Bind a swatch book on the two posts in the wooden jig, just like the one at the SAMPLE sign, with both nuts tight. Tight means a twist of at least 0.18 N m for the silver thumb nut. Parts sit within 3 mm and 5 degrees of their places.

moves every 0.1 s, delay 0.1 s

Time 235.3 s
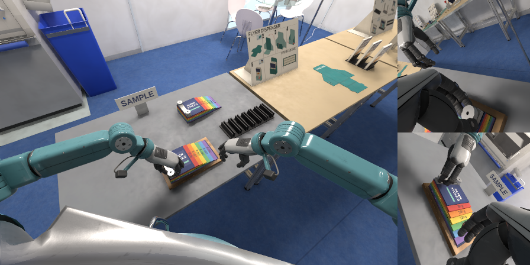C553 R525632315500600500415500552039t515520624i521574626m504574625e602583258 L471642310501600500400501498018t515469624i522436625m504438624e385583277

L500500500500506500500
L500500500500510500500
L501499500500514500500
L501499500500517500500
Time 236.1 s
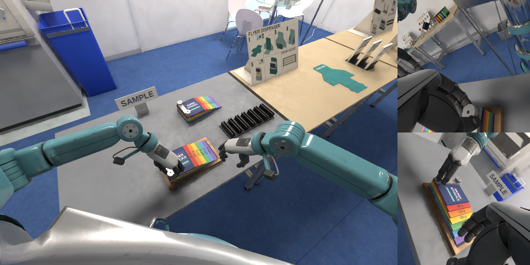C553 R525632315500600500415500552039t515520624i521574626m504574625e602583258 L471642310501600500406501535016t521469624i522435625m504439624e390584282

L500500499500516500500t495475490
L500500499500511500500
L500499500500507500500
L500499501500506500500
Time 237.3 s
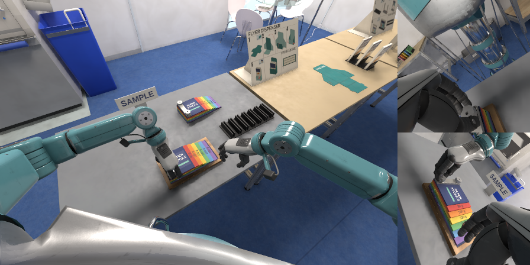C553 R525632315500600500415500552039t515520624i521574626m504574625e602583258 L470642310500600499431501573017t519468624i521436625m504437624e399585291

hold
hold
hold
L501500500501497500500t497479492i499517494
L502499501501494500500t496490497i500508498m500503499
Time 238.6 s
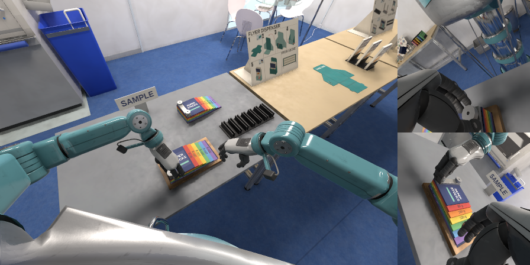C553 R525632315500600500415500552039t515520624i521574626m504574625e602583258 L471642310500600500419500559027t518474624i522431626m504433624e396585287

Rt500498501i500502500m500502500 Lm500498500
R500497500t500492501i500508500m500508500 Lm500499500
R500494500t501487500i500513500m500513500
R500492500t501487500i500513500m500513500 L500499500
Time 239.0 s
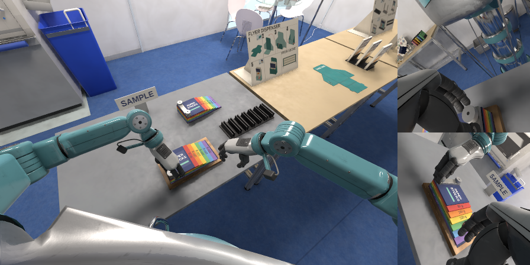C553 R525632315500600500414500552043t515517625i521576626m504576626e602583258 L471642310500600500419500559032t516477624i521430626m504430625e396585287

R500492500 L500497500
R500492500 L500493500
R500491500 L499489500t499503500i500497500m500497500
R500488500 L497485499500498500500t499508500i500491500m500491500
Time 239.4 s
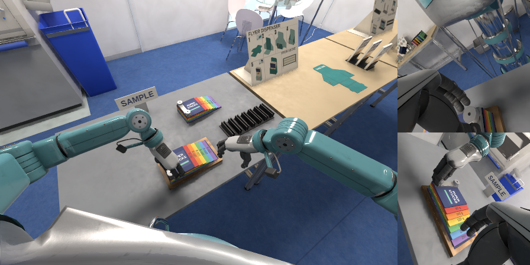C553 R525629315500600500414500552068t515505625i521589626m504589626e602582259 L471640310500600500419500559032t516477624i521430626m504430625e395584288

R500486500 L492482497500496500500t500514500i500486500m500486500
R500485500 L478480493500488500500t500516500i500484500m500484500
R500486500 L463478488500481500500
R500488500 L453474484499476500500
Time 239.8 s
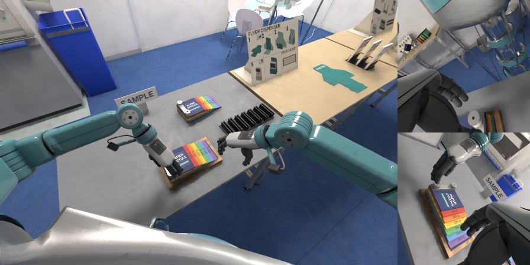C553 R525623315499600500414500552069t515504625i521589626m504589625e603580260 L466633308500600501414500552057t515489624i521417626m504417625e388580285

R500490500 L450472482499474500500
R500491500 L453473483499475500500m500499500
R500493500 L458476486500478500500
R500494500 L468482490500483500500
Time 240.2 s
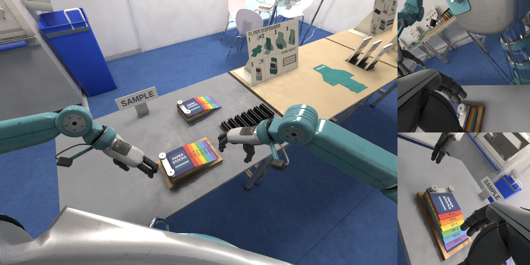C553 R525618315499600500415500552069t515504625i521589626m504589625e604578261 L447622301500600500402500518069t515495624i521411626m504411625e368554269

R500494500 L479489494500489501500
R500496501 L489495497499495500500
L496498499499498500500
R500500500
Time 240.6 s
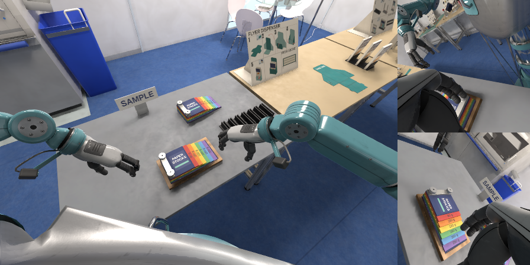C553 R525616315500600500415500552069t515504625i521589626m504589625e604577262 L437616298500600500400500500070t515496624i521411626m504411625e365532263

hold
hold
hold
hold
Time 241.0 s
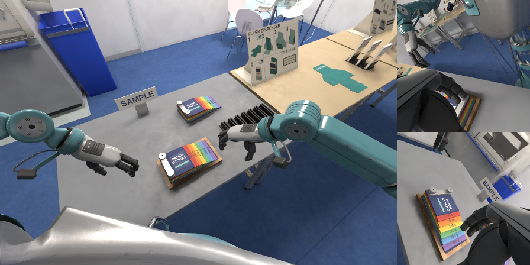C553 R525616315500600500415500552069t515504625i521589626m504589625e604577262 L437616298499600499400499499070t515496624i521411626m504411625e365532263

hold
hold
hold
hold
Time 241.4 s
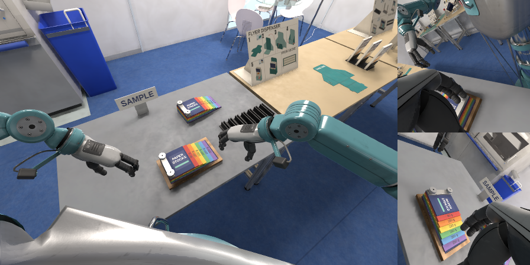C553 R525616315500600500415500552069t515504625i521589626m504589625e604577262 L437616298499600499400499500070t515496624i521411626m504411625e365532263

hold
hold
hold
hold
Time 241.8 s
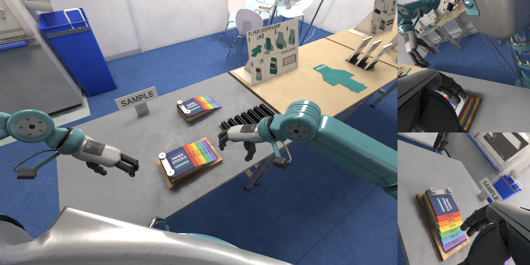C553 R525616315500600500415500552069t515504625i521589626m504589625e604577262 L437616298499600499400499500070t515496624i521411626m504411625e365532263

done
